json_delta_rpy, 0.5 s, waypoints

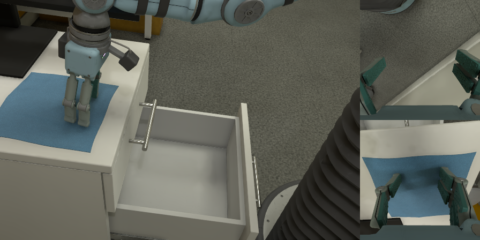R 507 -490 348, 11 -9 -99, 76 65 2, 71. L 356 212 241, 0 0 -100, 0 100 0, 120. Camera 705 -31 774, -52 -51 -69, -76 64 10

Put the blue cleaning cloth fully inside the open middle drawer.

{"right": {"position": {"x": 0.3, "y": -0.2, "z": -6.3}}, "left": {"position": {"x": -0.2, "y": 0.0, "z": 0.1}}}
